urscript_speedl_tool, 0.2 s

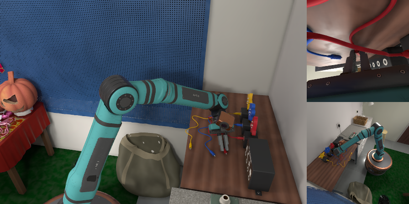R 311 857 853, 7 69 -72, 99 0 10, 12. Base. Camera 873, -2 56 83, 100 3 0

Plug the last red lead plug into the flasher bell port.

speedl(in_tool([0.000, 0.000, 0.000, 0.00, 0.00, 0.00]), a=5)
rq_move(255)
set_base([0.000, 0.000, 0.00])
